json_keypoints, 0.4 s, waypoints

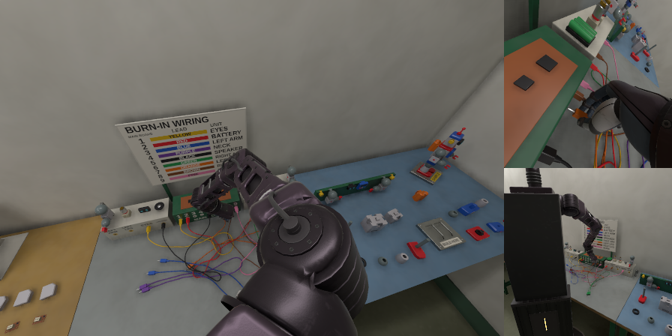R 404 -371 53, 17 7 -98, -76 -63 -17, 6, tips 13 28 104, 21 47 105, 4 47 105, -9 36 47, -18 35 43. Base. Head -60 46. Camera 92 -73 794, 35 -60 -72, -87 -50 0
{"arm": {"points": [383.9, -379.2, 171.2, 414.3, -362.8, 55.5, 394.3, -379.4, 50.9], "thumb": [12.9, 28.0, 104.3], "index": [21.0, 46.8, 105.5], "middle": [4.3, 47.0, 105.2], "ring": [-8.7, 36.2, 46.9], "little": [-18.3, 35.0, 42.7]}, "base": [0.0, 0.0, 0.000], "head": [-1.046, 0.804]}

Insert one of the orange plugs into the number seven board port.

{"arm": {"points": [389.9, -386.0, 169.2, 417.8, -371.5, 53.0, 402.6, -384.0, 49.5], "thumb": [13.4, 40.1, 100.3], "index": [18.8, 38.9, 102.6], "middle": [4.9, 40.8, 102.2], "ring": [-9.0, 35.7, 46.5], "little": [-17.7, 34.2, 43.4]}, "head": [-1.044, 0.805]}
